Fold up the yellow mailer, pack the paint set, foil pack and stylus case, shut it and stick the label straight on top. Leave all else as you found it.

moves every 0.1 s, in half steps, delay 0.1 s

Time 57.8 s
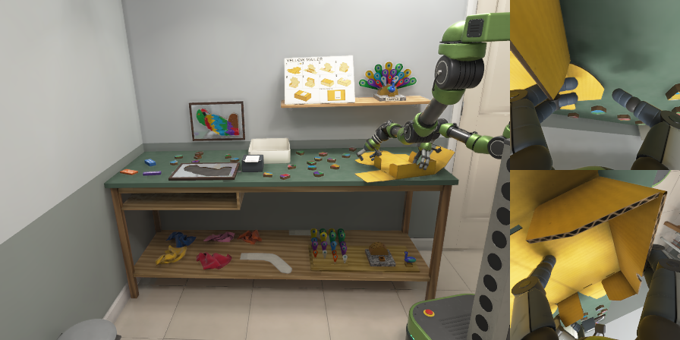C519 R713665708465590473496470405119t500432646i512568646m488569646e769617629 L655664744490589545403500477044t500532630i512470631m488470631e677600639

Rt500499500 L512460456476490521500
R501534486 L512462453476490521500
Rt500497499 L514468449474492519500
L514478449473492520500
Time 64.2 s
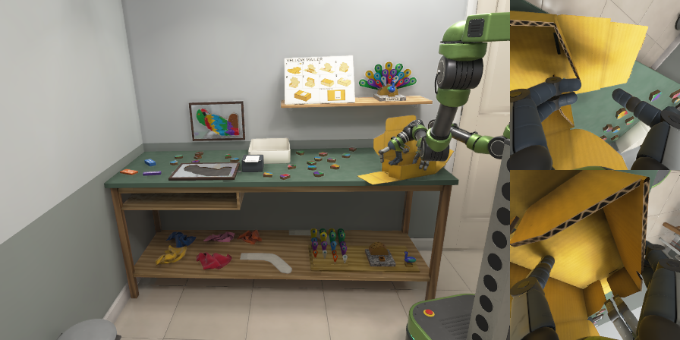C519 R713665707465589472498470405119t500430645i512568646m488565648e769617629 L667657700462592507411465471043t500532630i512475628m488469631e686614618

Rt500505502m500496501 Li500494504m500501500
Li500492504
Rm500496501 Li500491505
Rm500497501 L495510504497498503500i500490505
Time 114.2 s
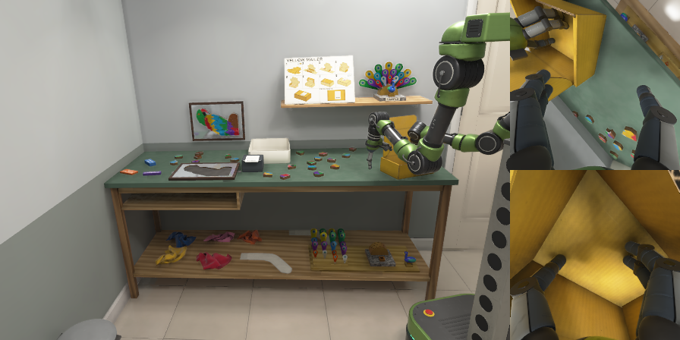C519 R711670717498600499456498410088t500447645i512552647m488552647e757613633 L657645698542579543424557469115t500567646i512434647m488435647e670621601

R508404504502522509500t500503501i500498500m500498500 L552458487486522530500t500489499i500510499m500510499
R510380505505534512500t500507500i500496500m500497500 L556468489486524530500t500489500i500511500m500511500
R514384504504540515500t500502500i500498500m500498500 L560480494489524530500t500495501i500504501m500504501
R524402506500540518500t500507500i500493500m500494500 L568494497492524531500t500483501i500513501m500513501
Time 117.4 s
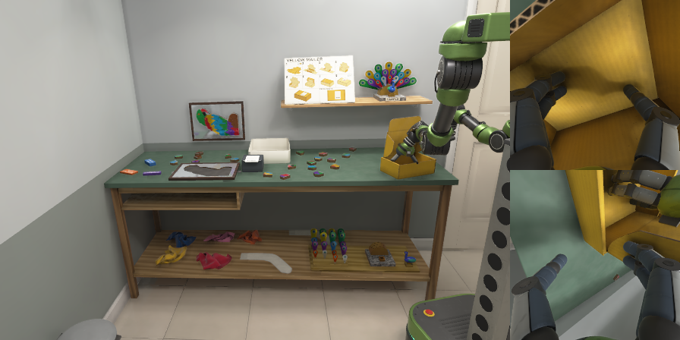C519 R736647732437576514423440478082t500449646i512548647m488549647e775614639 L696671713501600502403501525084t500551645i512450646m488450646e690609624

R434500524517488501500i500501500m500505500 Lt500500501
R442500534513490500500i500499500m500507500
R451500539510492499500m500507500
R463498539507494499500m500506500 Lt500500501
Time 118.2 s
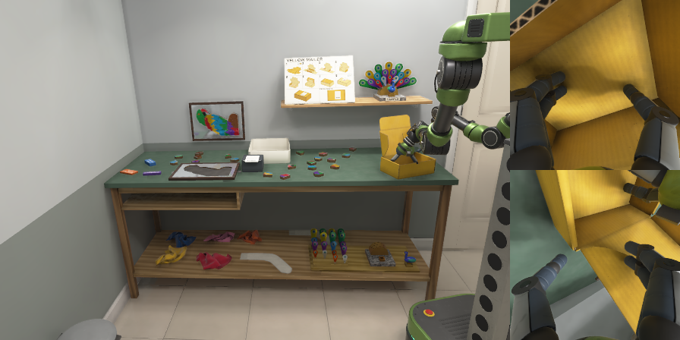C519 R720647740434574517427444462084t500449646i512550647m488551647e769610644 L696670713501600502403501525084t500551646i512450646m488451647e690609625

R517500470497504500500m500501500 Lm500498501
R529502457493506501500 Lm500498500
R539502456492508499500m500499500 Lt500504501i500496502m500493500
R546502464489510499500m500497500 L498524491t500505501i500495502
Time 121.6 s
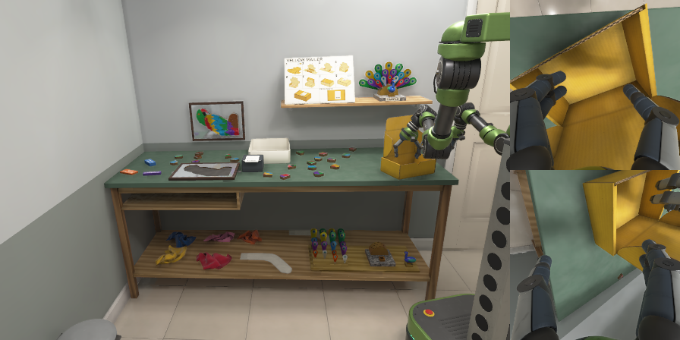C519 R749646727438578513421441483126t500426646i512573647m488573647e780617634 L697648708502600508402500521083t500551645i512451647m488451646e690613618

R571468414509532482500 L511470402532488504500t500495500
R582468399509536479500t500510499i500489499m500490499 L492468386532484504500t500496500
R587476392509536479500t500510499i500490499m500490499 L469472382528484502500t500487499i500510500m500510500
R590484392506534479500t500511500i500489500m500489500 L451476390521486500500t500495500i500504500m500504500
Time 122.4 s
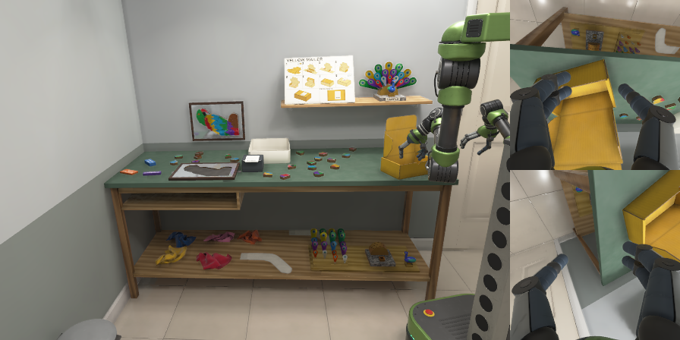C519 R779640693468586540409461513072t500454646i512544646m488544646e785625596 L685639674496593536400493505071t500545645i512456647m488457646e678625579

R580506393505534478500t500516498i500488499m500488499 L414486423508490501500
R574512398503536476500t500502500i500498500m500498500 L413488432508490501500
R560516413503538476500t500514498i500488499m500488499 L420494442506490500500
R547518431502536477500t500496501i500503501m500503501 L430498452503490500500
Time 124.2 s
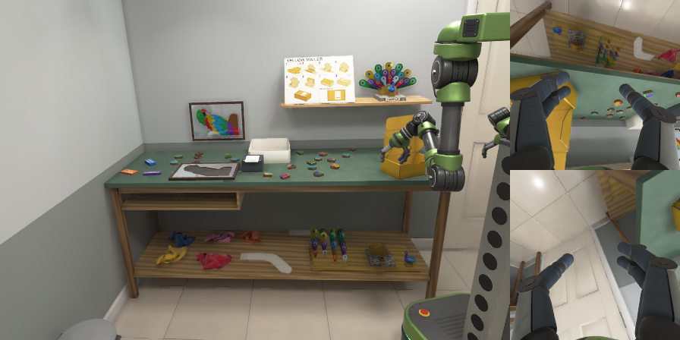C519 R788643674500588548411478539063t500459646i512540647m488540647e781621574 L656637657491591540400493493072t500545645i512456647m488456646e668623558

B519538524
B521543527
B523548530
B524552532
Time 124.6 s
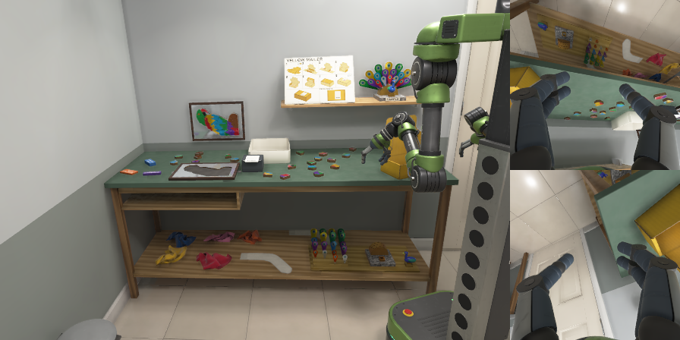C519 R757644683496588547408478532063t500459646i512540647m488540647e756621584 L627637655487591539401493485072t500545645i512456647m488456646e645623557

B526555534
B528558536
B529561538
B529563540
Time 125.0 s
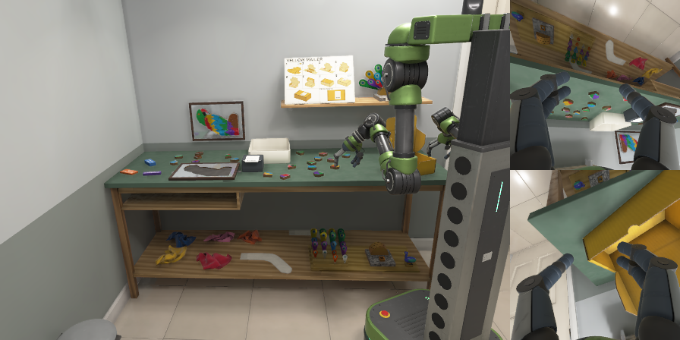C519 R723643690491588547405478523063t500459646i512540647m488540647e734621590 L596637650484591538403493476072t500545645i512456647m488456646e626623555

B530564540
B530564540
B530565541
B530564541
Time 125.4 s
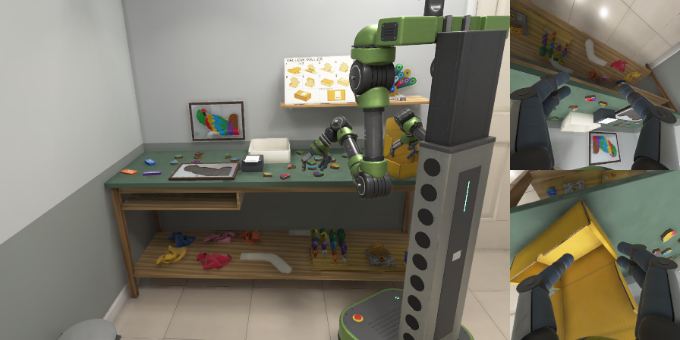C519 R678643694486588545403479511063t500459646i512540647m488540647e701621597 L556637639480591536407493464072t500545645i512456647m488456646e598623548

B530563539
B529561537
B528558536
B526555535
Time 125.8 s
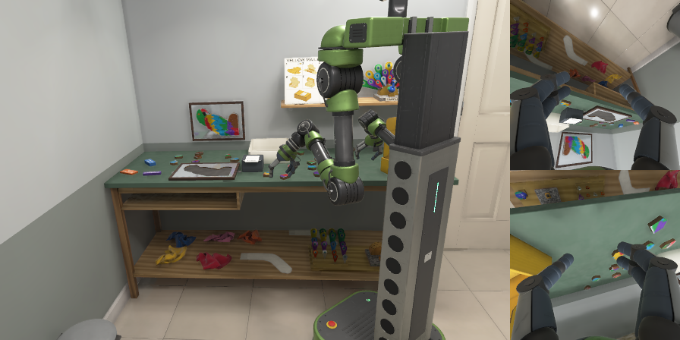C519 R632643693481588543402479499063t500459646i512540647m488540647e667621599 L518637624476591533412493453072t500545645i512456647m488456646e571623538

B524551533
B523547530
B521543527
B519538524
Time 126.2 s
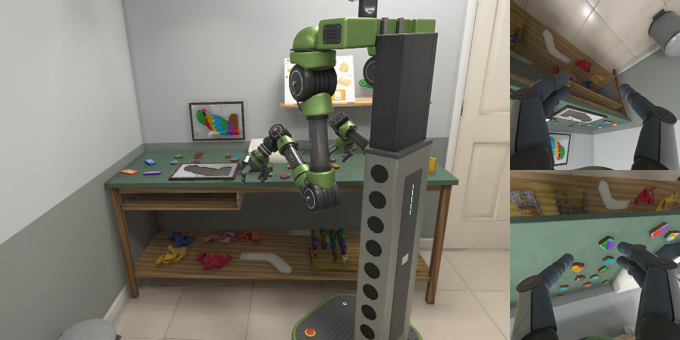C519 R595643687476588541403479489063t500459646i512540647m488540647e639621598 L489637607472591530417493445072t500545645i512456647m488456646e550623528

B516533520
B513527517
B510521513
B507514510
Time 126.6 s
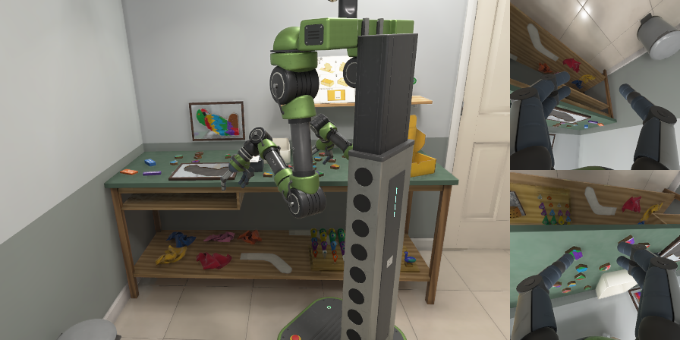C519 R571643682474588540404479483063t500459646i512540647m488540647e621621596 L470638595471591529421493439072t500545645i512456647m488456646e536623520

B504508506
B503503502
B505501501
B510502504
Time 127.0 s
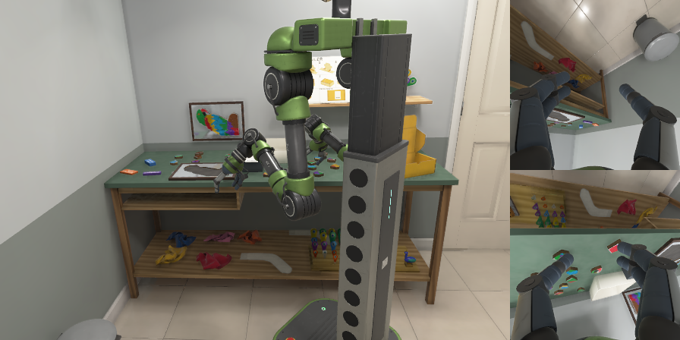C519 R564643680473588539404479481063t500459646i512540647m488540647e616621595 L465637591470591528422493438072t500545645i512456647m488456646e533623517

B516503507
B522505509
B529506511
B534507514
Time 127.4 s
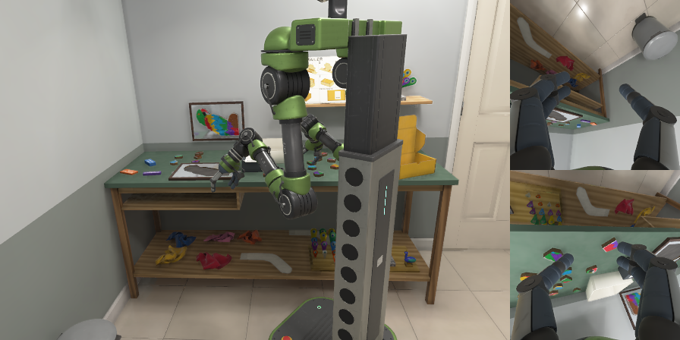C519 R555643684472588538405478479063t500459646i512540647m488540647e607621601 L458637593469591527424493436072t500545645i512456647m488456646e525623521

B539508516
B544509518
B549510520
B552511522
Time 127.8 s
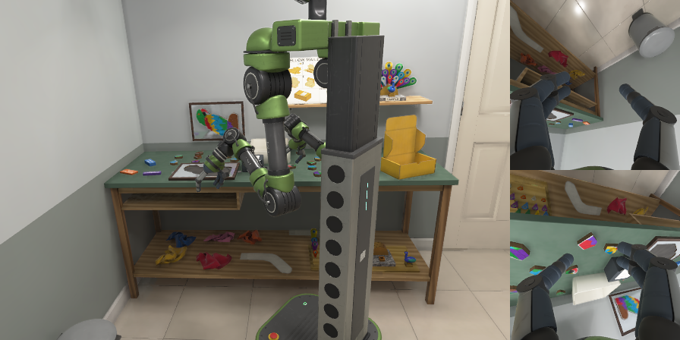C519 R533643692470588537406478474063t500459646i512540647m488540647e587621612 L441637596468591526427493432072t500545645i512456647m488456646e511623528

B556512523
B559513524
B562514525
B564514526
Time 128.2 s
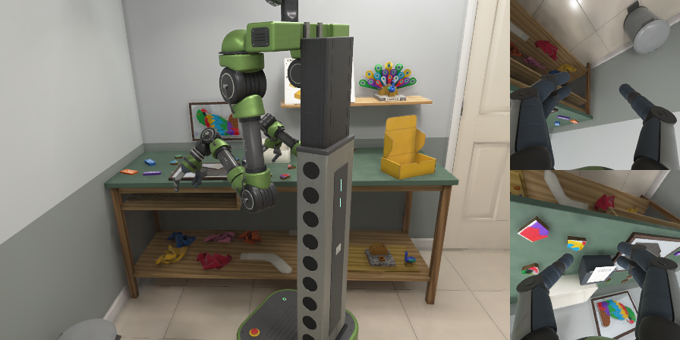C519 R505643700468588535408478468063t500459646i512540647m488540647e568621623 L419637599466591524431493428072t500545645i512456647m488456646e496623534

B566514527
B566514528
B566515528
B566515527
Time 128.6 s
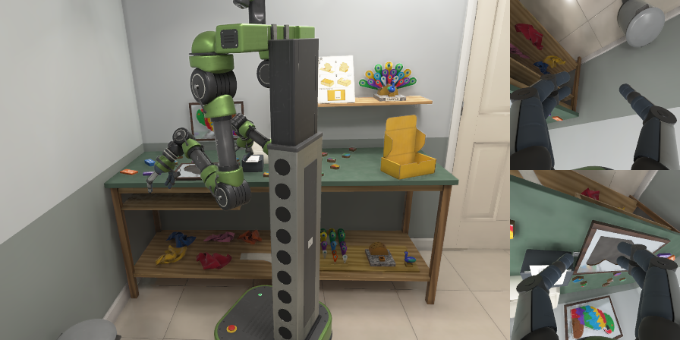C519 R468643708465588532411479461063t500459646i512540647m488540647e537621636 L391637600464591521437493422072t500545645i512456647m488456646e472623542

B566514527
B565514526
B563514526
B560513525
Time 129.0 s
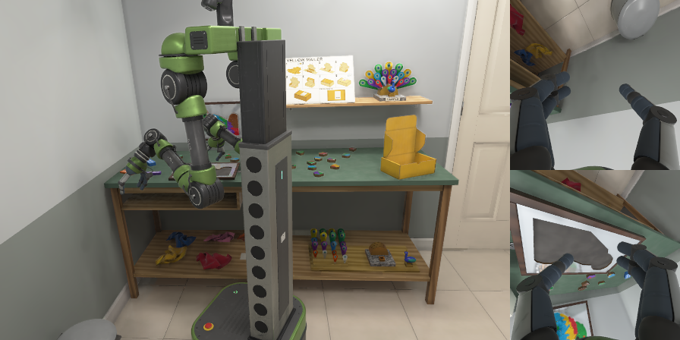C519 R430643713462588529414479454063t500459646i512540647m488540647e505621647 L362637599463591518444493417072t500545645i512456647m488456646e448623548

B557512524
B553511522
B549510520
B545510518
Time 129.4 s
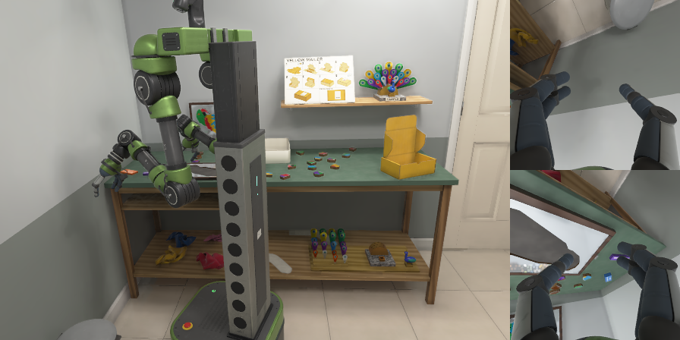C519 R396643715460588526418479447063t500459646i512540647m488540647e476621654 L337637596462591515450493413072t500545645i512456647m488456646e427623551

B540509516
B535507514
B530506512
B524505510
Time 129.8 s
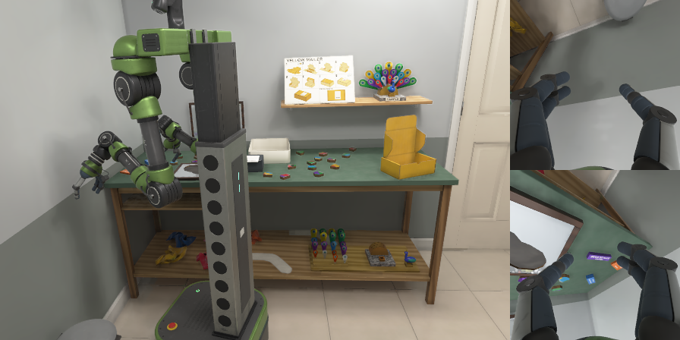C519 R373643714459588524420479443063t500459646i512540647m488540647e455621658 L319638592461591513455493411072t500545645i512456647m488456646e411623553

B518503508
B511502505
B505501502
hold
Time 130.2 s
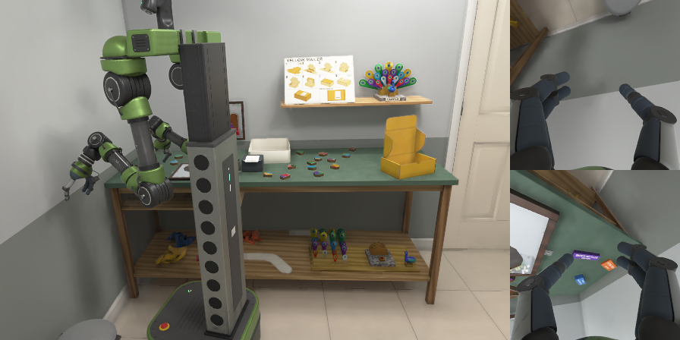C519 R361643714459588523422479441063t500459646i512540647m488540647e446621659 L311638591461591512457493410072t500545645i512456647m488456646e404623553

hold
hold
hold
R481500542499500496500
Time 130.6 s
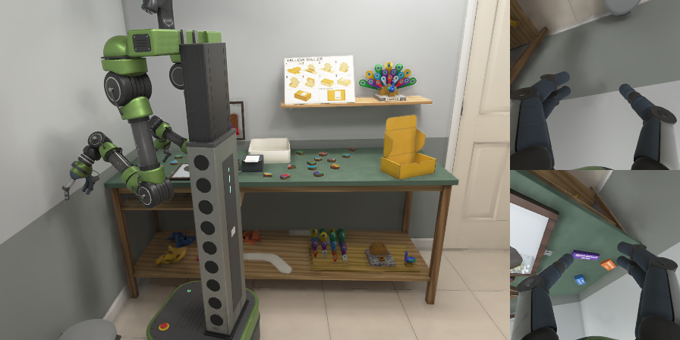C519 R362643714458588523422478441063t500459646i512540647m488540647e445621659 L312637591460591512457493410072t500545645i512456647m488456646e404623553

R463502586498500491500
R449506619497500487500
R445512627497500487500
R444516629498500488500
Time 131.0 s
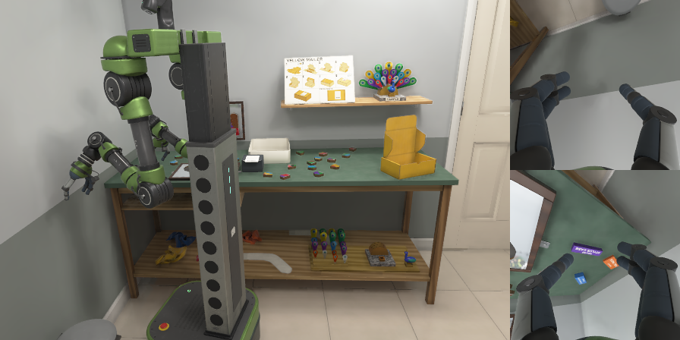C519 R357644725462590522421481441063t500459646i512540647m488540647e433624663 L311637590460591512457493410072t500545645i512456647m488456646e404623553

R445518627498500491500
R447520626498500491500
R446522625499500490500
R446524625498500488500
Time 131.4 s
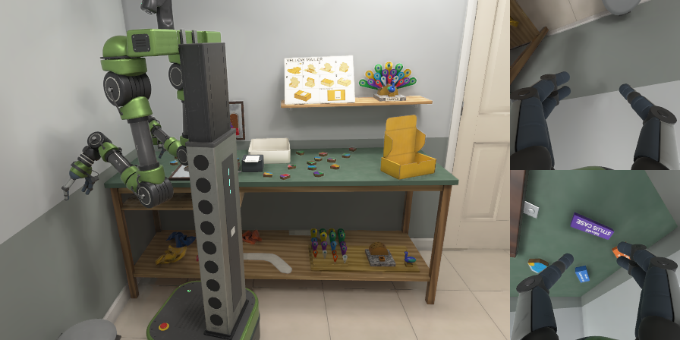C519 R347648748468593520420485442063t500459646i512540647m488540647e413624676 L311637591461591512457493410072t500545645i512456647m488456646e404623553

R444526623498500488500
R446528622498500488500
R448530618498500488500
R449530614497500487500
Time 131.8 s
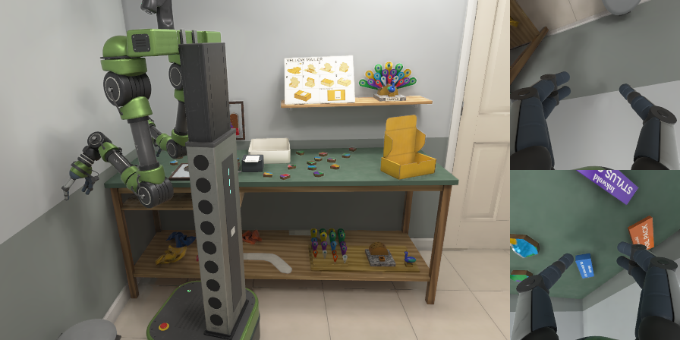C519 R337652769475595518419489442063t500459646i512540647m488540647e398619692 L311637591461591512457493410072t500545645i512456647m488456646e404623553

R450530608498500486500
R453532600497500481500
R458532583496500480500
R473522552
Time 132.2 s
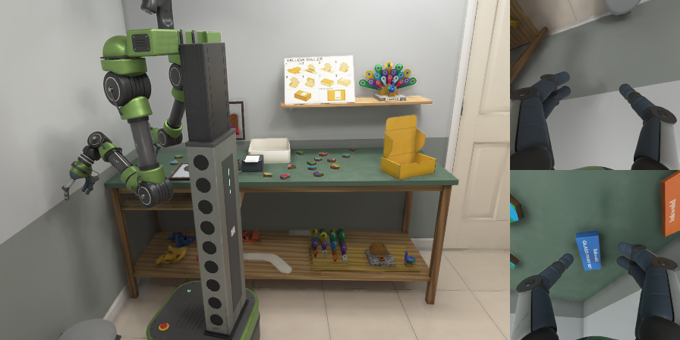C519 R327659791485598515419496442063t500459646i512540647m488540647e380603712 L311637591461591512457493410072t500545645i512456647m488456646e404623553

R487510522499500493500
R498502504
hold
hold
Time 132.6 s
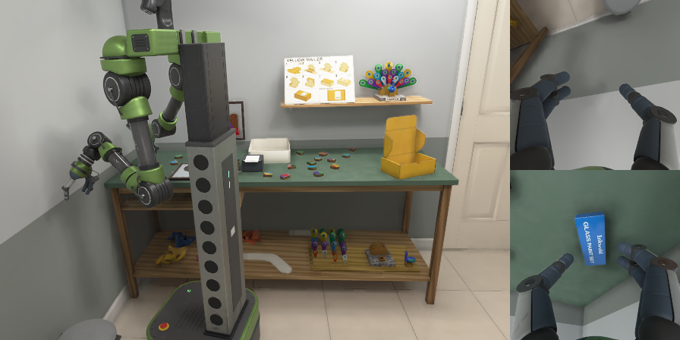C519 R325661796490599514419500442063t500459646i512540647m488540647e376599716 L311637591461591512457493410072t500545645i512456647m488456646e404623553

hold
hold
R503522497i500499500m500499500
R505544496
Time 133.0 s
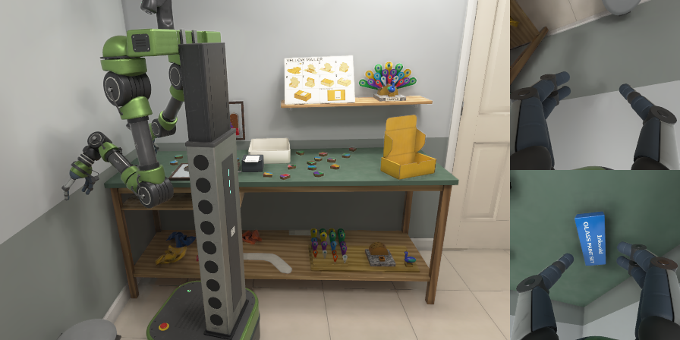C519 R325662796490599514419500442063t500459646i512540647m488540647e376599716 L311637591461591512457493410072t500545645i512456647m488456646e404623553

R505552496
R503542497
R503524497
hold
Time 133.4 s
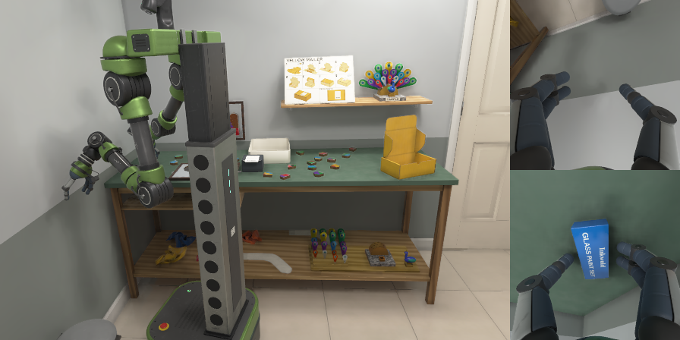C519 R325670796490599514419500442063t500459646i512540647m488539647e376598717 L311637591461591512457493410072t500545645i512456647m488456646e404623553

hold
Rt500504500i500496500m500496500
Rt500505500i500495500m500495500
Rt500505500m500495500
Rt500505500i500495500m500495500
